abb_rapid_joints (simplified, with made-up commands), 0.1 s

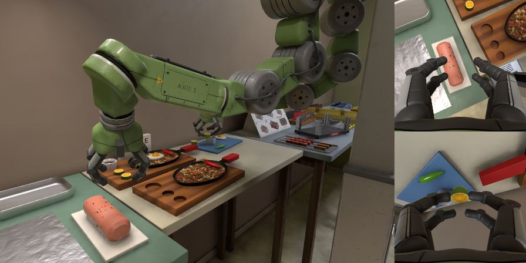R joints -33 -8 47 62 121 104 116, 545 -30 91, 44 -24 -86, 46 89 0, 27, tips 18 -22 131, 18 21 131, -18 16 130, -18 -16 129. L joints 78 -16 70 50 85 -140 50, 285 552 149, 45 -21 -86, -43 -90 0, 49, tips 18 33 147, 18 -33 147, -18 -33 147, -18 33 146. Torso joints 830. Base. Camera -191 801 365, 67 -70 -23, -72 -69 1
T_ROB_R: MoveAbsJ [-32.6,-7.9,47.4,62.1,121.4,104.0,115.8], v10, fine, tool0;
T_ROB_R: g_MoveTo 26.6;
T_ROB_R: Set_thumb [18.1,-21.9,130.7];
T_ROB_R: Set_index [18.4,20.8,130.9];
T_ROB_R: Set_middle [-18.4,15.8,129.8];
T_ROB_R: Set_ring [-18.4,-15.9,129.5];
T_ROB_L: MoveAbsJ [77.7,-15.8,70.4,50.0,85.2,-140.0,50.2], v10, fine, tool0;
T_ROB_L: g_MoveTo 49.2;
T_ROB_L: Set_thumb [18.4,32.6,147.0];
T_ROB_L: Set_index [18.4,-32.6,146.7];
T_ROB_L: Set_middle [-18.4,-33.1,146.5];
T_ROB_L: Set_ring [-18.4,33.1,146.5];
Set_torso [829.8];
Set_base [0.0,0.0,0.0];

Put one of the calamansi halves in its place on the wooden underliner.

T_ROB_R: MoveAbsJ [-38.2,-10.1,47.8,64.5,123.9,102.1,111.7], v300, fine, tool0;
T_ROB_R: g_MoveTo 11.8;
T_ROB_R: Set_thumb [18.1,-19.3,129.6];
T_ROB_R: Set_index [18.4,18.1,129.9];
T_ROB_R: Set_middle [-18.4,16.8,130.3];
T_ROB_R: Set_ring [-18.4,-16.9,130.0];
T_ROB_L: MoveAbsJ [77.6,-15.7,70.3,50.0,85.2,-140.0,50.2], v10, fine, tool0;
T_ROB_L: g_MoveTo 49.3;
T_ROB_L: Set_thumb [18.4,32.2,146.9];
T_ROB_L: Set_index [18.4,-32.7,146.6];
T_ROB_L: Set_middle [-18.4,-32.8,146.5];
T_ROB_L: Set_ring [-18.4,33.5,147.3];
Set_base [0.2,-0.2,0.0];
